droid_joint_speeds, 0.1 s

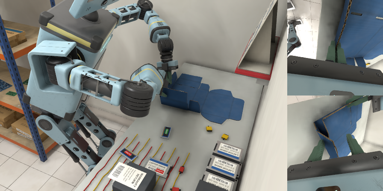R joints 114 29 -107 124 42 -46 137, 440 33 115, 38 59 -71, 20 70 69, 60. L joints 122 57 -120 119 82 -45 -45, 450 207 47, 17 -35 -92, 93 -27 27, 3. Torso joints 420. Base. Camera 477 -1034 806, -11 82 -57, 99 14 -1

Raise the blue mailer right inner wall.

[0.00, -0.33, 0.11, -0.28, 0.14, -0.07, -0.02, 0.46, 0.00, 0.00, 0.00, 0.01, 0.00, 0.00, 0.00, 1.00, 0.000, 0.000, 0.000, 0.00]
